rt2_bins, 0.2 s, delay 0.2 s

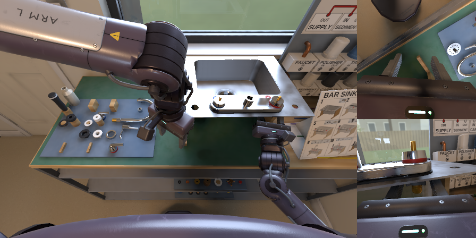R 511 -350 201, 96 -21 20, -22 -98 0, 54. L 359 18 244, 0 0 -100, 60 80 0, 63. Base. Head 0 53. Camera 128 -1 645, 60 0 -80, 0 -100 0

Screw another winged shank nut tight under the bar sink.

0 128 127 128 128 128 104 130 128 128 128 128 128 128 109 128 128 128 128 128
